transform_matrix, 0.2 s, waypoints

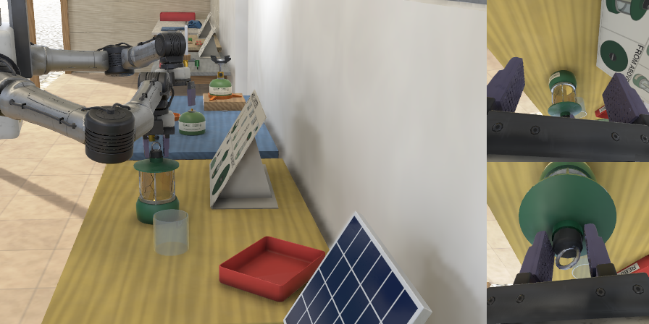R 429 -204 186, 0 0 -100, 100 -5 0, 38. L 525 70 258, 4 -15 -99, 86 -49 11, 94. Base. Camera 231 -1813 643, 25 92 -29, 97 -26 1
right matrix: 0.052 0.999 -0.001 0.429 0.999 -0.052 -0.001 -0.204 -0.001 -0.001 -1.000 0.186; gripper: 0.038
left matrix: 0.503 0.863 0.038 0.525 0.857 -0.493 -0.150 0.070 -0.111 0.109 -0.988 0.258; gripper: 0.094
base: 0.000 0.000 0.000

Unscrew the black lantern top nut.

right matrix: 0.042 0.999 -0.001 0.430 0.999 -0.042 0.000 -0.204 -0.001 -0.001 -1.000 0.186; gripper: 0.017
left matrix: 0.503 0.863 0.038 0.525 0.857 -0.493 -0.150 0.069 -0.111 0.109 -0.988 0.258
base: 0.000 0.001 0.000
